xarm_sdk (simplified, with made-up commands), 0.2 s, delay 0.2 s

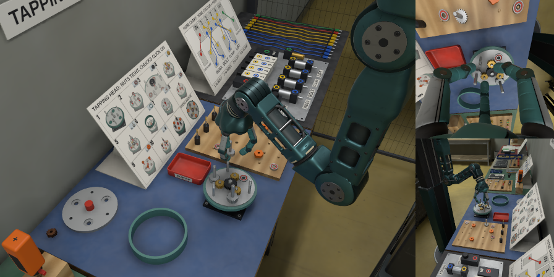R 382 -23 136, 0 1 -100, -92 39 1, 39, tips 0 -28 153, 24 14 152, -24 14 152. Base. Camera -31 573 846, 47 -56 -68, -77 -64 -1
arm.set_servo_cartesian([381.9, -22.5, 135.9, 179.6, 0.4, -112.9])
arm.set_gripper_position(224)
arm.move_thumb(0.0, -28.0, 152.5)
arm.move_index(23.9, 13.8, 152.5)
arm.move_middle(-24.1, 13.9, 152.4)
base.move(0.0, 0.0, 0.0)

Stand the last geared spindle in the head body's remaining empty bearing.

arm.set_servo_cartesian([441.9, -98.2, 120.9, 180.2, 0.1, -117.6])
arm.set_gripper_position(225)
arm.move_index(24.0, 13.7, 152.4)
arm.move_middle(-24.5, 13.4, 152.3)
base.move(0.2, 0.0, 0.0)
